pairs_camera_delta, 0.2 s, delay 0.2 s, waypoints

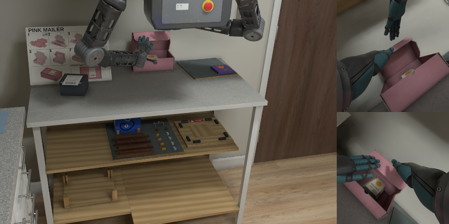R -15 -407 2128, -18 71 68, -48 -66 57, 30, tips 56 104 74, 26 141 100, 4 156 99, -17 145 97. L -132 -320 2140, -2 26 97, -4 96 -26, 30, tips 56 -104 74, 27 -143 98, 5 -154 101, -18 -145 96. Base. Camera 1732, 4 -88 -47

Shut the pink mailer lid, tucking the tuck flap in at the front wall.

R: position x=-15 y=+20 z=+30 rotation rx=-1.5 ry=+0.2 rz=-0.5 grip=+1 thumb thumb_x=+0 thumb_y=+0 thumb_z=+0 index index_x=+0 index_y=+3 index_z=-4 middle middle_x=+1 middle_y=+0 middle_z=+0 ring ring_x=+0 ring_y=+0 ring_z=+0 | L: position x=+1 y=+17 z=-5 rotation rx=-1.2 ry=+0.0 rz=-0.2 grip=-2 thumb thumb_x=+0 thumb_y=+1 thumb_z=+1 index index_x=+0 index_y=-1 index_z=-2 middle middle_x=-1 middle_y=+5 middle_z=+5 ring ring_x=+0 ring_y=+6 ring_z=+7 | base forward=+1 left=+0 turn_left=+0.0
